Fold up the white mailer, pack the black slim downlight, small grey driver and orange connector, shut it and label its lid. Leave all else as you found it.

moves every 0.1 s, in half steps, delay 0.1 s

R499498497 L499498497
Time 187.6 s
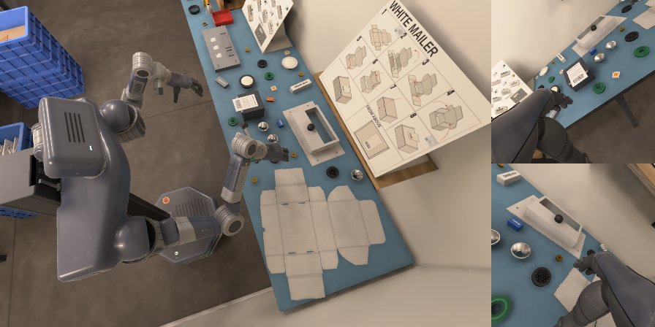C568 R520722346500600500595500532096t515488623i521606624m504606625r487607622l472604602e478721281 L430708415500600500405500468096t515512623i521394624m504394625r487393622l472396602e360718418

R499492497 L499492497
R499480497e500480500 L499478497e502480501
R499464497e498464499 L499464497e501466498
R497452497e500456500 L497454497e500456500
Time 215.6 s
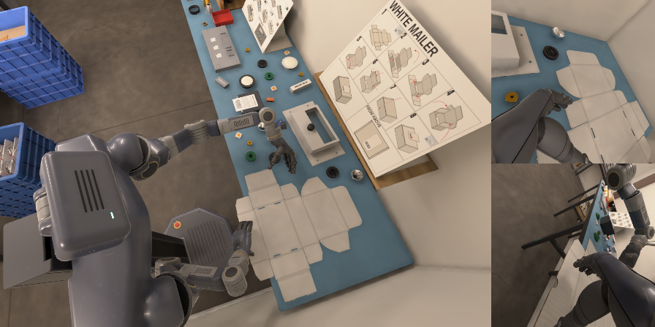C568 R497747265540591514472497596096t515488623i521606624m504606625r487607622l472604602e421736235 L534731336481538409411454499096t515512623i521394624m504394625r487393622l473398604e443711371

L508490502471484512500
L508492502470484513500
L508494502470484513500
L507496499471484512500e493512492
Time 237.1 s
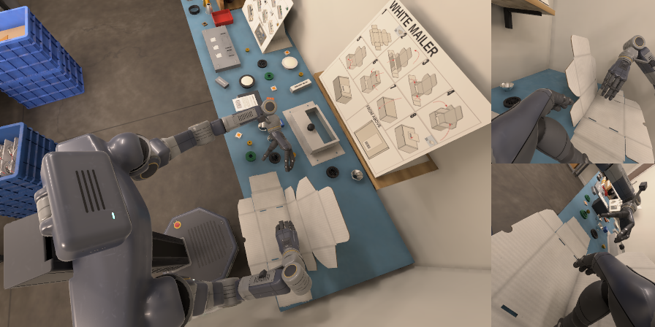C568 R533738264522597507473499596096t515487623i521606624m504606625r487607622l472604602e478737219 L526728341472563427416521550096t515512623i521396625m504394626r488393621l472397603e448710368

hold
hold
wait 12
B496500500
B485501502
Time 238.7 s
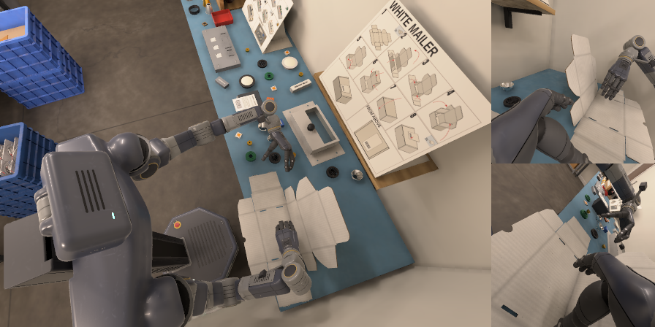C568 R533738264522597507473499596096t515487623i521606624m504606625r487607622l472604602e478737219 L526728341472563427416521550096t515512623i521396625m504394626r488393621l472397603e448710368

B469503505
B457503507
B453503507
L495496497 B458503506
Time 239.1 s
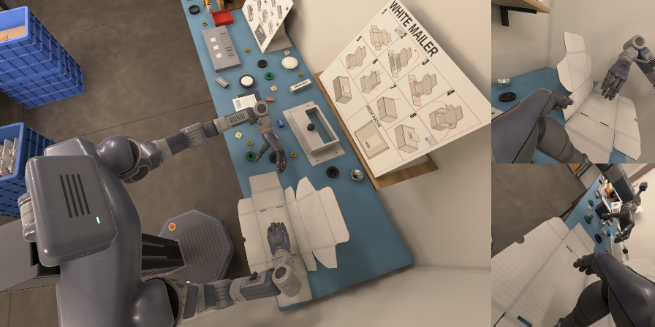C568 R522739262521597507472499596096t515487623i521606624m504606625r487607622l472604602e467737216 L515728339473563427415520549096t515512623i521396625m504394626r488393621l472397603e435710365

B470503504
B487501502
hold
hold
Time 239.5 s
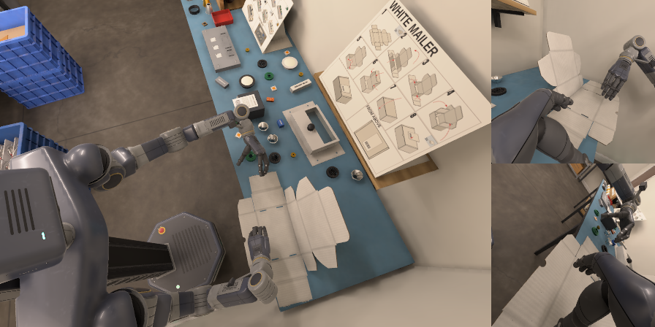C568 R508738259522597507471499596096t515487623i521606624m504606625r487607622l472604602e455737212 L499727336475563427415521548096t515512623i521396625m504394626r488393621l472397603e421709361

hold
hold
hold
hold
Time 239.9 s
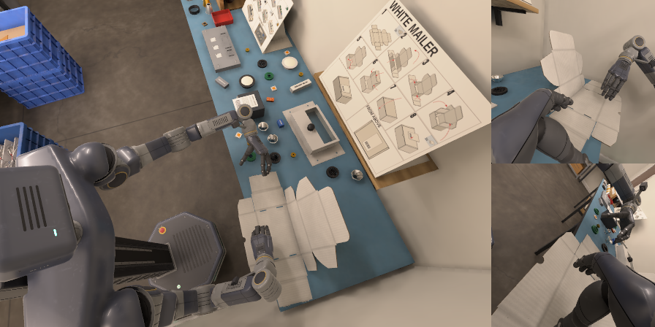C568 R510739259521597507471499596096t515487623i521606624m504606625r487607622l472604602e456737212 L502728336474563427415521548096t515512623i521396625m504394626r488393621l472397603e422710361

hold
hold
hold
hold
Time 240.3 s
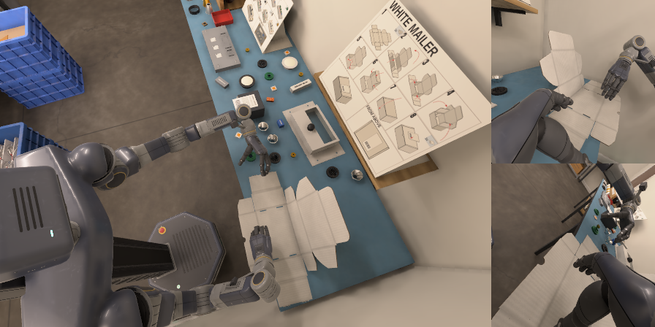C568 R510739259522597507471499596096t515487623i521606624m504606625r487607622l472604602e456737212 L501728336474563427415521548096t515512623i521396625m504394626r488393621l472397603e422710361

hold
hold
hold
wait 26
R536516509501504503500 L487516474502494485500
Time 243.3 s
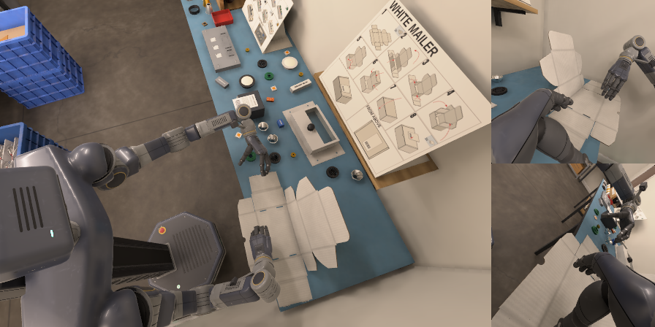C568 R509739259522597507471499596096t515487623i521606624m504606625r487607622l472604602e456737212 L501728336474563427415521548096t515512623i521396625m504394626r488393621l472397603e422710361

R571532520500510504500 L476532449503488470500
R585538525500512504500 L470538439504484465500
R585538525501510505500 L473536438504484465500
R578534521502510504500 L473540438504486465500
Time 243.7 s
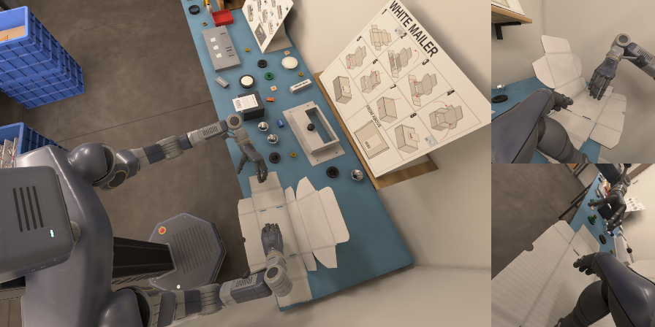C568 R522744263519598506476499597096t515487623i521606624m504606625r487607622l472604602e462734213 L498734328491568427416535542096t515512623i521396625m504394626r488393621l472397603e410723355

R564528516501508503500 L470544439504486465500
R536526509 L466546439504486465500
R510524503501502498500 L460546438504486465500
R498524499 L448544434504486465500
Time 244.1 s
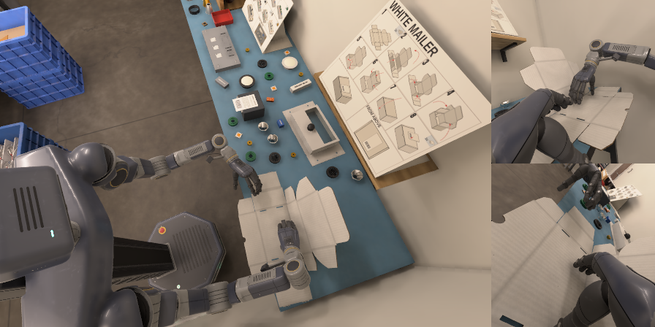C568 R535751267516599505481498598096t515487623i521606624m504606625r487607622l472604602e470730215 L493743314518569429424555534096t515512623i521396625m504394626r488393621l472397603e394737337

R497524498 L439542433504486465500
R499524497t501502501 L433546432504486468500
R499524497 L431552431503486470500
Rt502503501m501501501 L438562432504488468500
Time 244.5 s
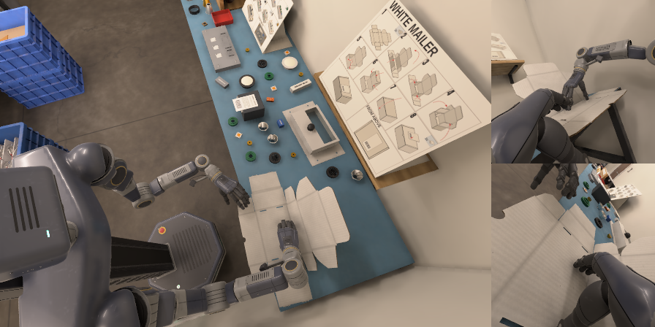C568 R535753267518598506482498598096t514486622i521606624m503606624r487607622l472604602e468730215 L481753301543563435437572528096t515512623i521396625m504394626r488393621l472397603e379742306

L447570435504488468500e483466393
Rt502503501 L480580442503488470500e500480444
Rt503503501 L517584450503488470500
L541574464502490471500
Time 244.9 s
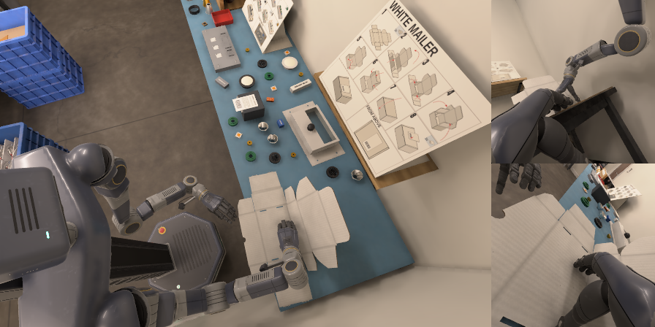C568 R535753267518598506482497598096t514487622i521606624m504606625r487607622l472604602e468730215 L471767287564551443453585524096t515512623i521396625m504394626r488393621l472397603e374736282

Rt503503501i500498500m501501501 L549560475504490477500
Ri500497501 L532538488
Rt503504502i499496501m500501502 L511514497502498497500
Ri499494502
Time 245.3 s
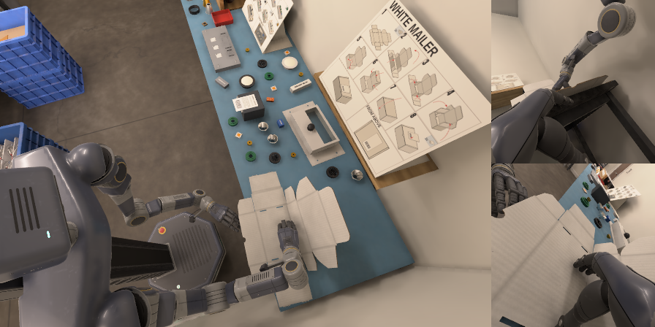C568 R535753267518598507482497598096t514487622i521605624m504606625r487607622l472604602e468730215 L480779281575541448466591523096t515512623i521396625m504394626r488393621l472397603e379740292

hold
Ri500494501
Rt504505501i500494501
Ri500493502m500501500
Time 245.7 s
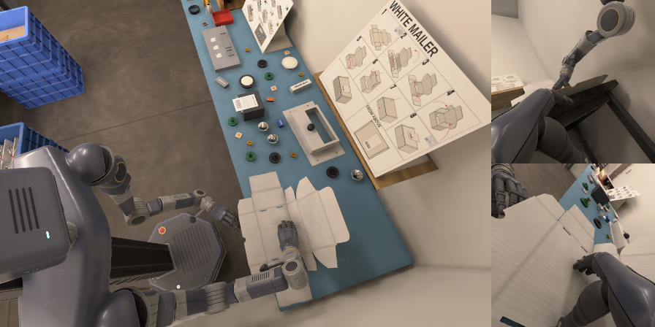C568 R535752267518598507482496598096t514486622i520602625m504606626r487607622l472604602e468730215 L480779281576541448467591523096t515512623i521396625m504394626r488393621l472397603e379740292

Ri500493502 L503500502
Rt504507502i500492502m500502499
Ri501491502
Ri501490502
Rt504507503m500499500
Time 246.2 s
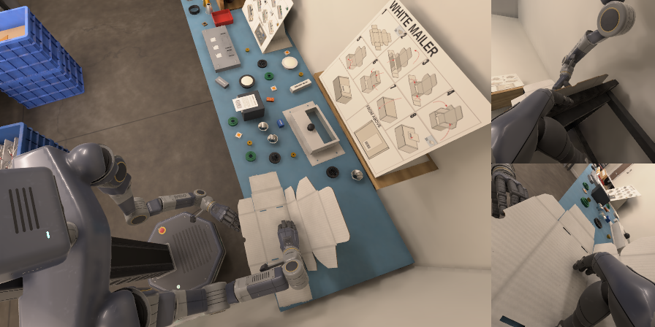C568 R535752267518598507481497598096t515486622i520601625m504607625r487607622l472604602e469730215 L480779281575541448467591523096t515512623i521396625m504394626r488393621l472397603e379740293

Rt504508503
hold
Rt504509503
L507498500
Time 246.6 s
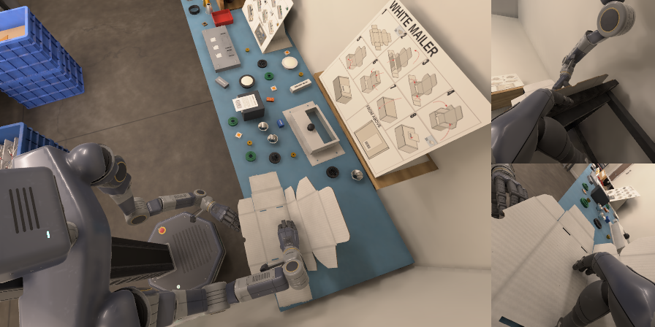C568 R535752267518598507481496598096t515486622i520601625m504607625r487607622l472604602e469730215 L480779281575541448467591523096t515512623i521396625m504394626r488393621l472397603e379740293

Rt504509503 L520494498
L528492495
Rt504509503 L530492496
Rt504510503 L525480496501500503500
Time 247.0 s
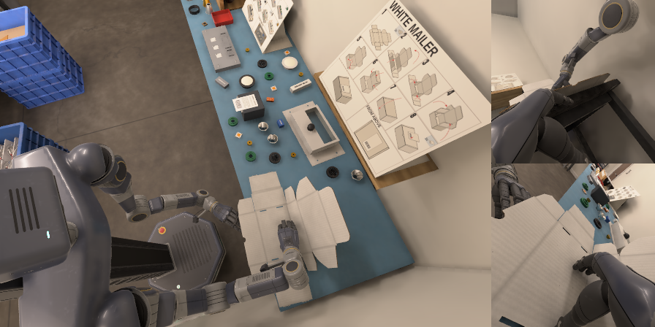C568 R535752267518598507481496598096t515487623i520601625m504606625r487607622l472604602e469730215 L485778280575541448467591523096t515512623i521396625m504394626r488393621l472397603e380741297

Ri501490502 L510458499502500504500
L498442499505500507500
L495438501509500512500
Rt504511503i501490502 L497438505511500518500m500498499
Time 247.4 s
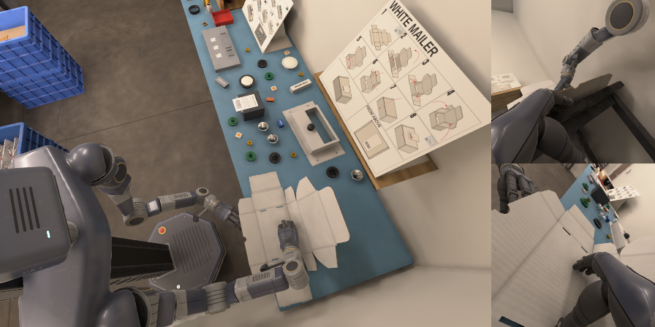C568 R535752267518598507481497598096t515487623i521601625m504606625r487607622l472604602e469730215 L486769280573546449463589526096t515512623i521396625m504396626r488393622l472397603e378740292

L500436507515500522500m500498499e481488473
L511438509520500525500r499498499
Ri502490502 L525444512520500525500r499497499
L535450515520500525500r500499500l498492496
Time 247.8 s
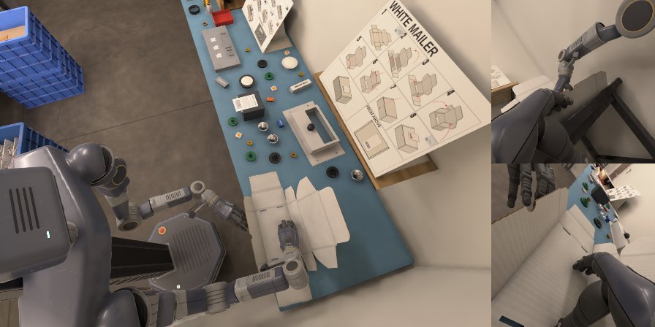C568 R535752267518598506482497598096t515487623i521601625m504606625r487607622l472604602e469730215 L487757282563564456448577537096t515512623i521396625m504393625r487393621l474401605e373738287

Rt504512504 L541458517520498525500l497491495
L542466515520496525500
L540476514520494525500l497494497
L540486511521494524500r498498499
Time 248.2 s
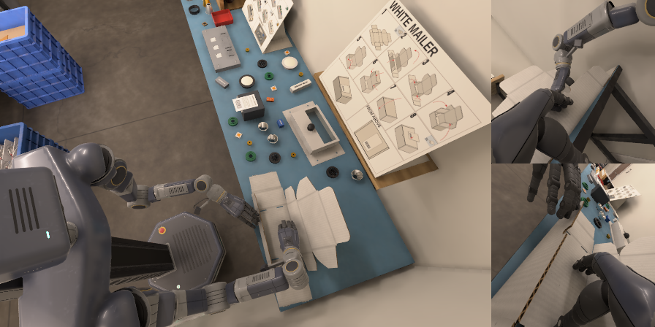C568 R536752267518598507482497598096t515488623i521601625m504606625r487607622l472604602e469730215 L494749286549581469434559547096t515512623i521396625m504393625r490396622l472393601e379742308

L540496511522494522500l500502501
L538502510523496525500r496496499e588468592
L536508509523496525500r496496499l501501501e589464569
L533512507518496522500r497496499
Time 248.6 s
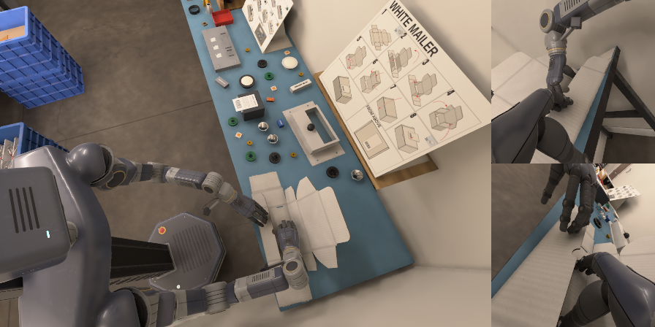C568 R536752267518598507482497598096t515487623i521601625m504606625r487607622l472604602e469730215 L502748288535592485424537554096t515512623i521396625m504393625r488394622l472397603e395738335

L524522507510496515500r497496499
L518530505506498510500r495494499
L511528504504498509500r495493499
Lr494493499
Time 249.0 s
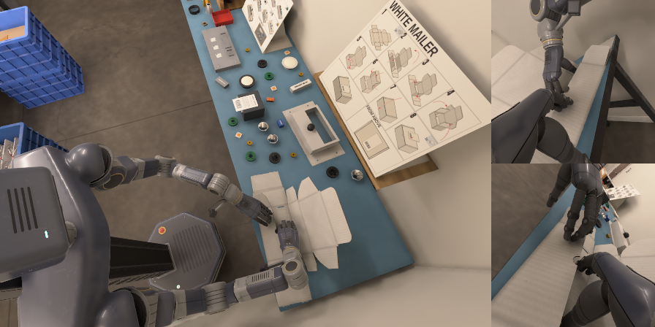C568 R536752267519598507482497598096t514488623i519601625m504606625r487607622l472604602e469730215 L505749289531595492422530555096t515512623i521396625m504393625r490396621l472395602e405733341

Lm500501501r493492499
Ri504490503 L501520503497500505500
Rt506511503 L487508499489500496500r492491499
L471496495480500491500r492491498
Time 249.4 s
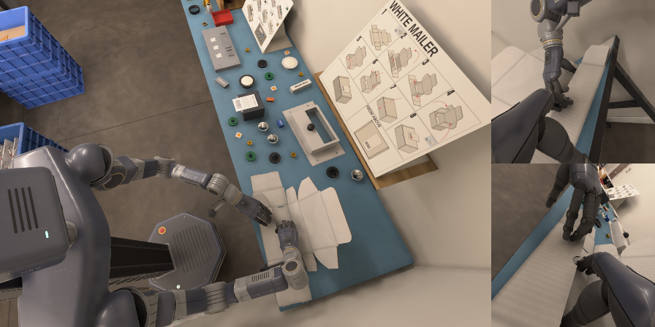C568 R536752267518598506482497598096t515488623i520601626m504606625r487607622l472604602e469730215 L504749289534593489423535554096t515512623i521396625m504394626r487393622l472395602e401736339

Ri504491502 L457488494477504492500
L447490493478508494500r497497499
Rt504512503i503492502 L440504491480510495500r498500500
L440514489480512495500
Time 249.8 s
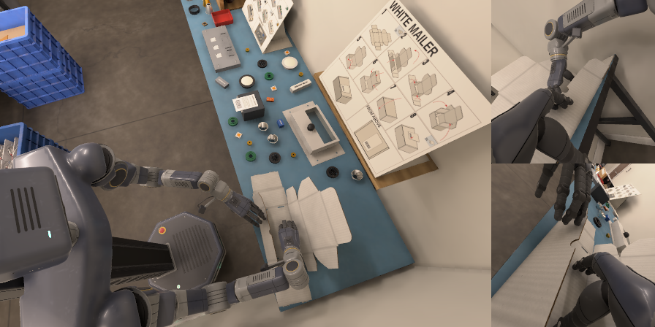C568 R536752267518598506482497598096t516487623i521601626m504606625r487607622l472604602e469730215 L495747287539588475428547552096t515512623i521396625m504394626r483386620l472395602e389740331

L440516489480516495500r499502501
R494514499i503493501 L452506491485514494500t500497501i500501501r504510501l500503502
R494490499 L472488500492508493500t500484503i500508502m500504500r505510501
R485474503499498506500t504511503i503494501 L488474509499504495500t500498501i500502501m500502500r504506501l501501500
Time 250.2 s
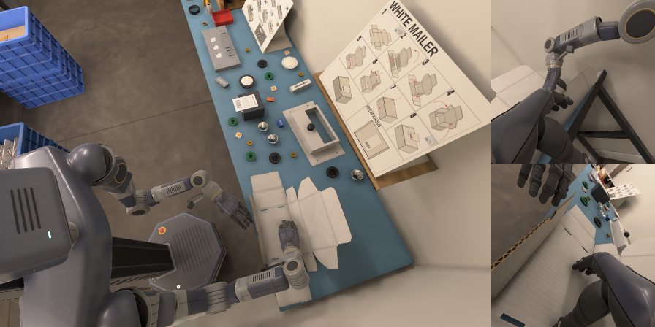C568 R536752266517598505482498598093t517494625i523596626m504606625r487607622l472604602e469730215 L484749285540583461436556552095t515507625i521399626m504395626r486395621l471398603e378742300

R462478510497500514500t502505501i500501500 L496468516500502496500t500499500i500502500m500504500r502505500l501503501
R444492514494502522500t497493498i498509498 L500468521502500497500t500500499i500503499m500504500r501506500l500504502
R438500515493502524500t496490498i497510498 L507470525502500497500t500497500m500504500
R439502514493500524500t496491498 L513474526500502496500i500504500m500504500r500505500l499502501
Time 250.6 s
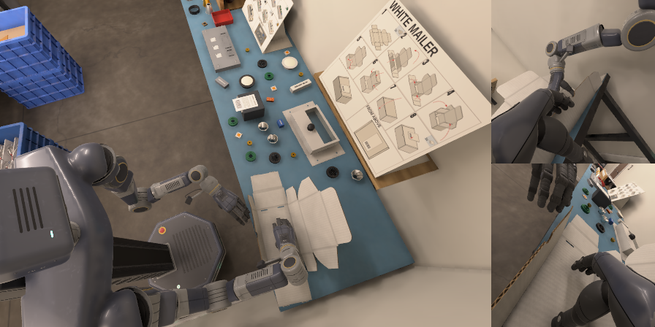C568 R527749268505600502483498599094t518495625i522601626m504606625r487607622l472604602e469730216 L484743289542582462437557553089t515505624i521403626m504400626r488401621l473404606e379742305

R441502515493500524500 L516482528500502496500m500504500r500504500
R452502512495502520500 L517486531500502496500t500494499i500505500m500504500r500506500l500503501
R474500506t500499500 L519486532500502496500t500497499m500504500
L519488532t500497500i500504500m500504500r500505500l500502501e517486567
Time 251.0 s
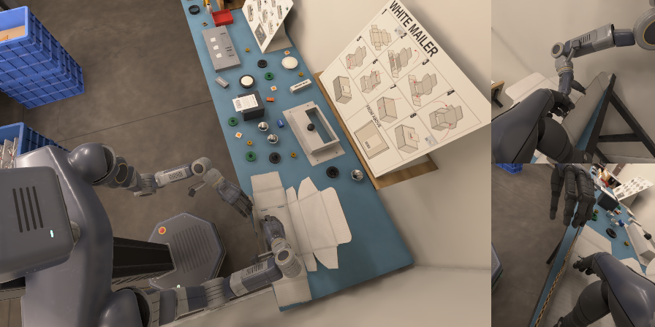C568 R515750271490599498484500599096t515488623i521604625m504606625r487607622l472604602e467732218 L488739296544581461440558555078t515500625i521408626m504404626r488407621l473409608e381742322

L521490533501502498500t500496500i500503500m500505500
L521494532501504498500i500505500m500505500r500505500l500502500
L520496534m500505500
L521498532499502497500t500497500i500505500m500505500r500505500l500504500
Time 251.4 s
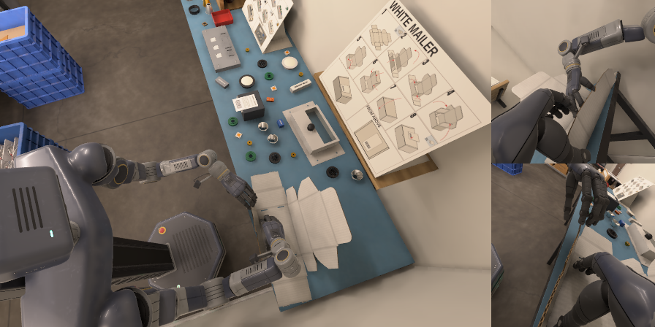C568 R515750271490599498484500599096t515488623i521604625m504606625r487607622l472604602e466732218 L493737303544581461442559556069t515495625i521413625m504410626r488412621l473412609e386739336

L522498531499504497500t500497500m500505500r500504500
L524500530501504498500t500491500i500505500m500505500r500505500l500504500
L525502528500504500500t500497500i500504500m500505500r500504500l500503500
L529502526499506502500t500492500i500505500m500505500r500505500l500505500
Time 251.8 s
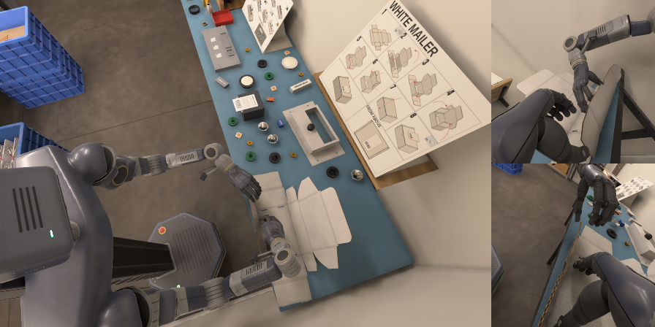C568 R515749271490599499484500599096t515488623i521604625m504606625r487607622l472604602e466732218 L499737310544580459444559558057t515490625i521419625m504417626r488418621l473416609e390736343

R498500499 L531502522499506502500t500497500i500504500m500505500
L533504519500506500500t500497500i500505500m500506500r500505500l500505500
L534504517499506502500t500496500i500504500m500505500
L535504515498506503500t500496500i500505500m500506500r500505500l500505500e544470528
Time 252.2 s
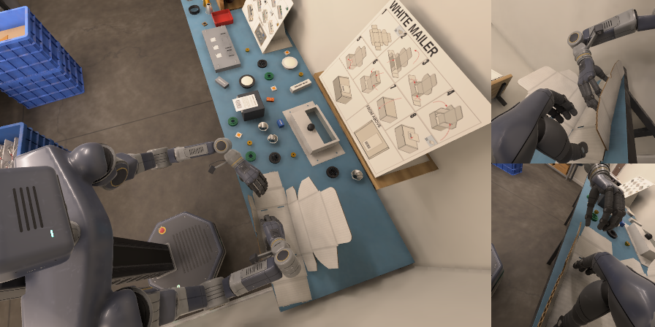C568 R515750271490599498484500599096t515488623i521604625m504606625r487607622l472604602e466732218 L506738314540581457446559560046t515485625i521424626m504424626r488424621l473422609e398731350

L536506518496508502500t500495500i500504500r500504500
L535506520496510502500t500495500i500505500m500505500r500505500l500505500
L532506521497510505500t500495500r500504500
L529508521496510507500t500494500i500505500m500505500r500505500l500505500
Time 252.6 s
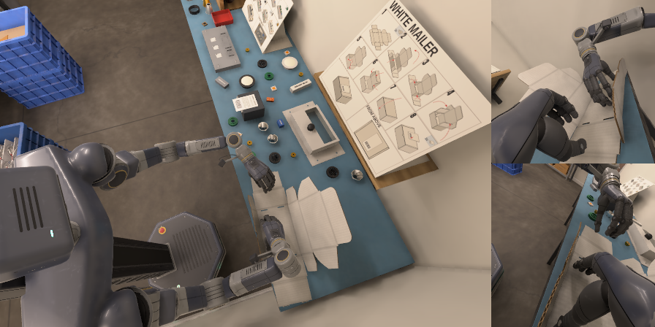C568 R515750271490599498484500599096t515488623i521604625m504606625r487607622l472604602e466732218 L514739318535580452449559562034t515479625i521430626m504430626r488429621l473428609e408725354

L528510523496510507500t500494500
L524510523496510507500t500494500i500505500m500506500r500505500l500505500
L519512523496510507500i500502500m500501500l500504500
L518514522497510505500t501487496i500507498m500504498r500506500l500506500
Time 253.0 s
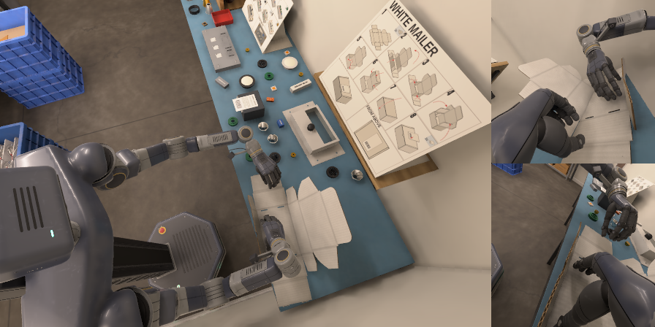C568 R515750271490599498484500599096t515488623i521604625m504606625r487607622l472604602e466732218 L520742323526580447450559564022t515472625i521435626m504436626r488435621l472433609e420717356

L512514519497508505500t500497500i500503500m500503500r500502500l500502500
L508510514498506503500t500494498i500503499m500502499r500503500l500503500
L501504505499502502500t502482493i500509497m500505498
Lt499500500i500501500m499500500
